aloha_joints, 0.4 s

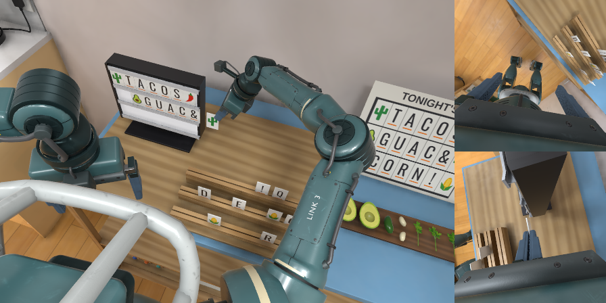R joints -61 140 42 67 145 -59 -54, 607 -289 193, 22 39 -89, 85 -52 -2, 1. L joints 131 15 -83 101 -48 98 -89, 288 -7 380, 0 0 -100, 0 -100 0, 110. Torso joints 419. Base. Camera 15 -125 832, 57 -19 -80, -24 -97 7
[2.282, 0.258, -1.455, 1.755, -0.834, 1.702, -1.550, 1.00, -1.057, 2.439, 0.740, 1.162, 2.527, -1.031, -0.949, 0.01, 0.419, 0.000, 0.000, 0.000]

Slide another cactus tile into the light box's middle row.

[2.282, 0.257, -1.455, 1.754, -0.834, 1.703, -1.550, 1.00, -1.107, 2.496, 0.807, 1.106, 2.492, -1.032, -0.908, 0.00, 0.419, 0.000, 0.000, 0.000]
